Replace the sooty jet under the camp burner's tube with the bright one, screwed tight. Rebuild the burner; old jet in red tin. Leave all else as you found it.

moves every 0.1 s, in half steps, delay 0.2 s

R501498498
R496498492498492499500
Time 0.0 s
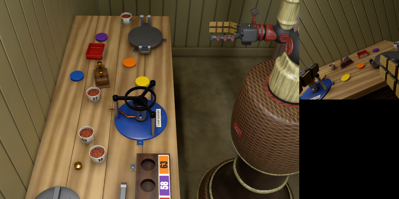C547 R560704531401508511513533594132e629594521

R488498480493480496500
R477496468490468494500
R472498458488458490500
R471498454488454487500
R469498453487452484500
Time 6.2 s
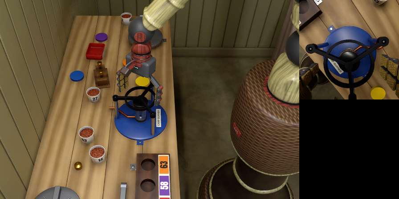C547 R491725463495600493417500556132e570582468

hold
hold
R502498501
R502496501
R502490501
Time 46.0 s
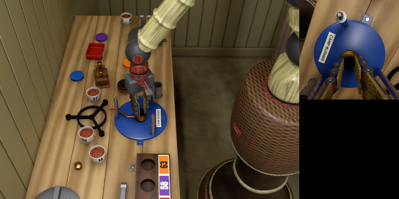C547 R491742463500600500421500439023e559592466

R499494502499380502500
R500494500499380502500
R500494500499380502500
R500494500497380500500
R500494500497380500500
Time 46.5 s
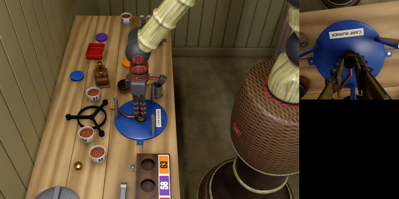C547 R491742463500600501523501403023e559592466

R500494500497380500500
R500494500497380500500
R500494500497382500500
R500494500497382500500
R500494500497380500500
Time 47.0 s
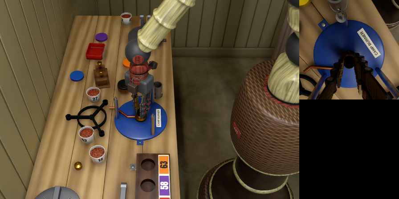C547 R491742463500600500595500470023e559592466

R500494500497380500500
R500494500499380502500
R500494500499380502500
R500494500499380502500
R500492500497380500500
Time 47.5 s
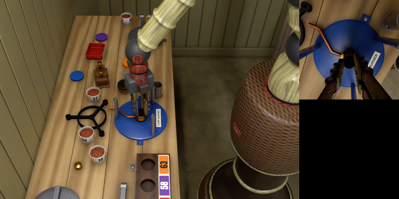C547 R491742463500600500580500559023e560592466

R500492500499388502500
R500492500499426502500
hold
R500494500500494500500
hold
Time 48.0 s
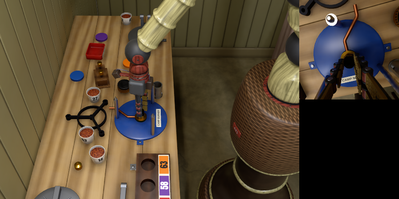C547 R491742463500600500519500598023e560592466

hold
R500494500499502502510
R500494500499502502509
hold
hold
R502494501
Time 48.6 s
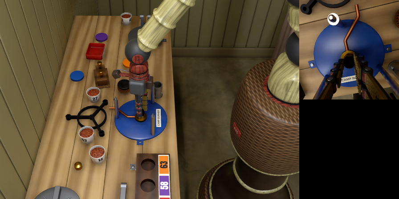C547 R491742463500600500518500598024e560592466

hold
R504498501501524498500
R503496500501566498500
R503496500502600501500
R502494501502614501500
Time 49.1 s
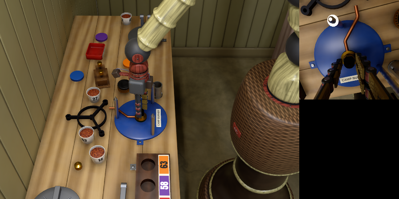C547 R491741463500600500529500596032e560592466

R504496501503616500500
R502494501501616498500
R503496500500616500500
R500494500502616501500
R503496500503616500500
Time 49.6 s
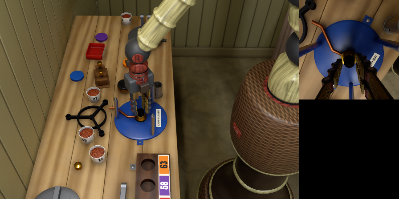C547 R491741463500600500598500519032e560592466

R502494501503616500500
R503496500500592500482
R502496501500548500500
hold
hold
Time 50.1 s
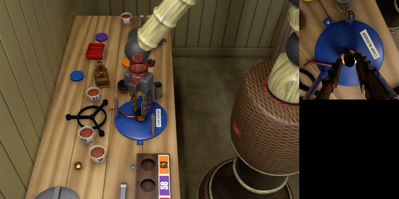C547 R491740463500600500582500443032e560592466

hold
hold
hold
hold
R500496500499476502500
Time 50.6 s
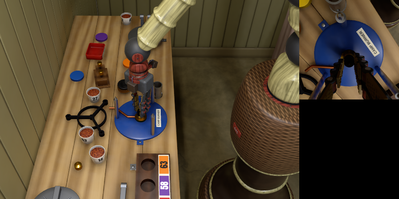C547 R491740463500600500581500442023e560592466

R500496500499434502500
R500494500499400502500
R500494500499386502500
R500494500499384502500
R500494500499382502500
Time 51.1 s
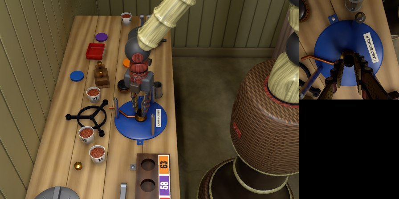C547 R491740463500600500599500485023e560592466

R500494500499382502500
R500492500497384500500
R500492500497384500500
R499492502497384500500
R502492501499408502500
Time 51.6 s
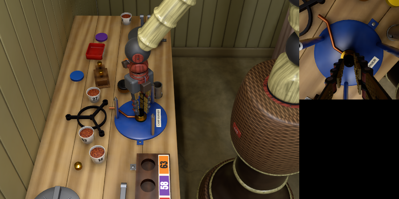C547 R491740463501600500565500576023e560592466

R500492500499450502500
R502490501
hold
hold
hold
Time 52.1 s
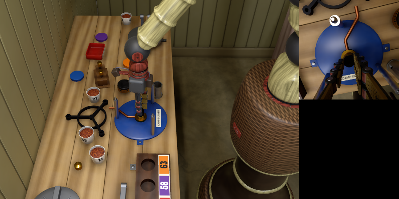C547 R491739463500600500519500598023e561591466

R503498500
R503494500
R502472501
R499448504502500501500
R488434524503502503500
R477436546506504502500
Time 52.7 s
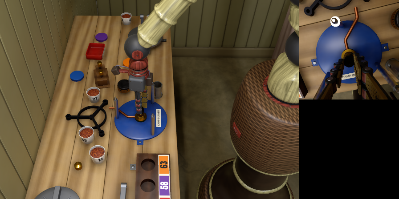C547 R491734463500600500519500598023e564589466

R457446579510506506500
R443456604513508509500
R435468620514510512500
R434478625515510513500
R432486626517510514500
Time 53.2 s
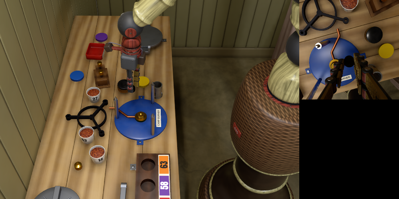C547 R478722486493599509526493596023e565586473

R434490625518510513500
R432492623517510514500
R432496623517508514500
R432498623518508516500
R432502623518510516500
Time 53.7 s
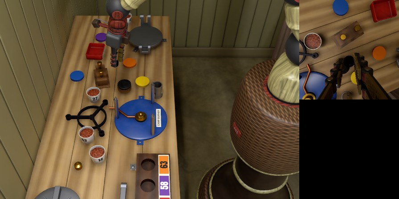C547 R461720518485596523534483592023e558593483

R433506622515510516500
R435510620515508516500
R442514608514508514500
R449518594512506513500
R455528580511506512500
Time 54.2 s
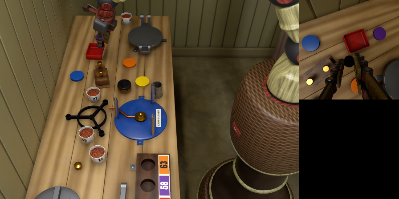C547 R447723546478591534543477587023e549604494

R462536570511504512500
R474544546508504509500
R488544524
R498528506
hold
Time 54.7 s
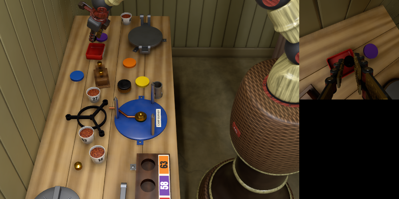C547 R438734561473587541548475584023e542616501

hold
R504496498
hold
R500508500
R497522503
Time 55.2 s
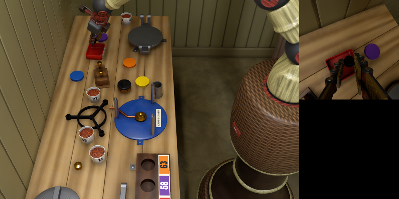C547 R438734561472587541548475584023e542618501

R496538505
R499542502
R501536498
R504528498
R504516498
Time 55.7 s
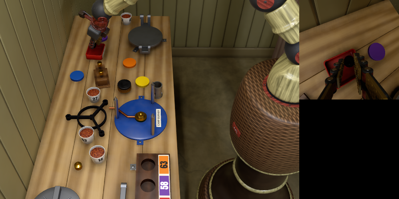C547 R437744562473587541548475584023e539624503

hold
hold
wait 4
R503494497
hold
hold
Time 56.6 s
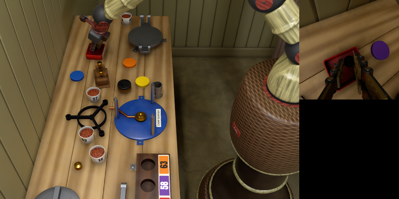C547 R437746562472587541548475584023e538625503

hold
R504496498500500500510
hold
hold
hold
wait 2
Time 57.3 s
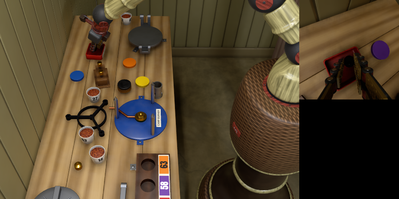C547 R438746562473587541548475584024e538625503

hold
hold
R501492498
R501474498
R503454497502500501523
R504434498
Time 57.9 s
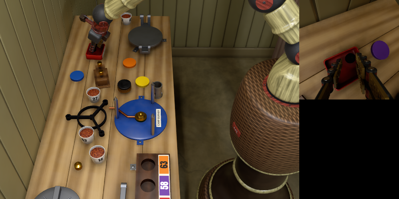C547 R437743562472587541548475584033e538624503

R504428493499502502500
R502426473495508506500
R503430444491516511500
R504440409486524517500
R504450380481532523500
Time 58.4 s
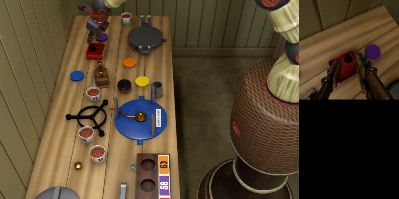C547 R437728557471587540553480582039e543613498

R506466363478538526500
R504478359477540527500
R504488359474542528500
R504494359472540526500
R504494359471540522500
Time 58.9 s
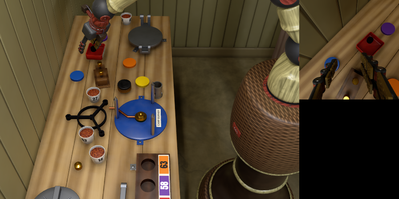C547 R437721521462586534580512559056e550603483

R505496358470540519500
R503496358469542515500
R505500358468542510500
R503496358469542505500
R505498358469544500500
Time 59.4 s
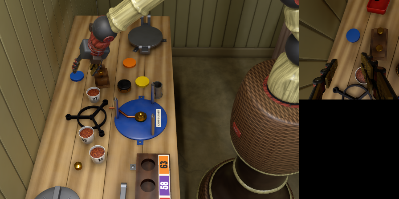C547 R437721489460588527591534526056e553601469

R507498356468544494500
R505496358469546490500
R505500358470546485500
R505502358471546481500
R505510358473548480500
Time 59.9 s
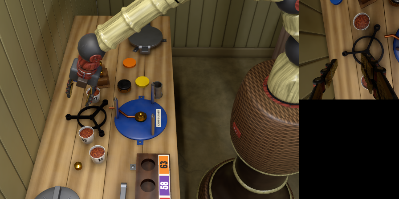C547 R438721453473595517593530480056e548604456

R504514362476548479500
R505524376480542480500
R506530395483536483500
R506544416487530484500
R503554432489524488500
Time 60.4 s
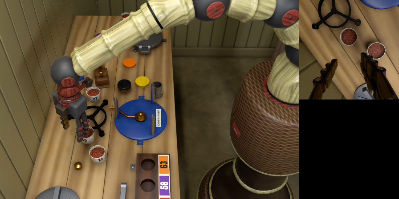C547 R438727418494600504579507440056e538618443

R502560457494516492500
R501554480495508496500
R503532497
hold
hold
